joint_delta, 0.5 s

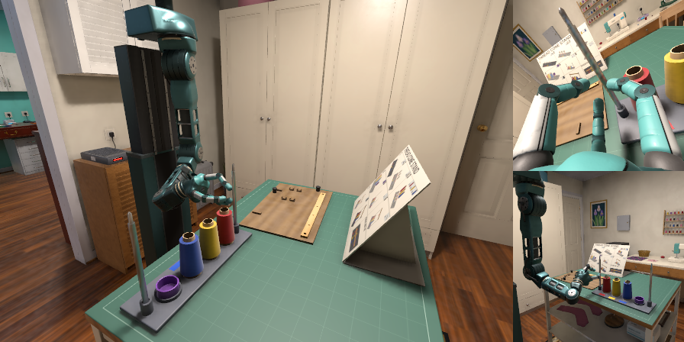R joints 68 -12 84 119 -105 42, 385 -128 131, 99 12 -5, 2 -50 -86, 32, tips 0 -24 152, 21 12 153, -21 12 153. Torso joints 761. Base. Camera 838 -670 452, -50 80 -32, 85 53 0

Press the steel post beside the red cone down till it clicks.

R624482728404438819498t500501500i500500500m501499500 B500500500
